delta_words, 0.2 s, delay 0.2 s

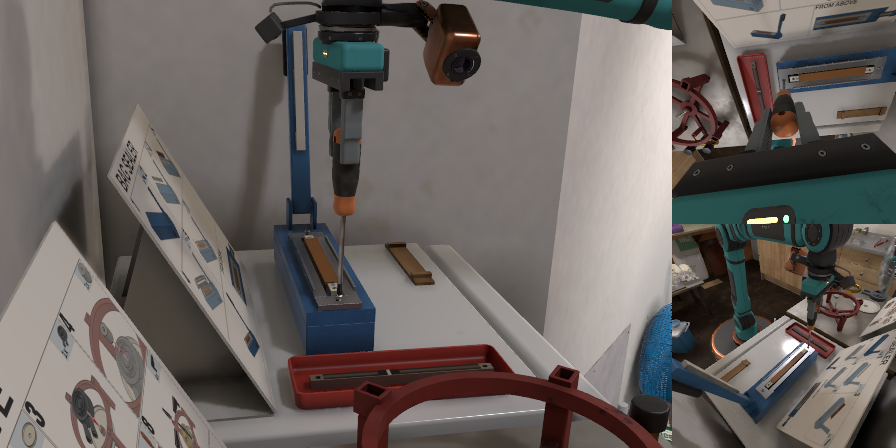R 13 174 818, 0 100 0, -30 0 95, 31. Camera 429, 1 31 95, 100 -2 0

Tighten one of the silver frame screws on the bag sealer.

R up 3 tipaway 1 ccw 52 close 9
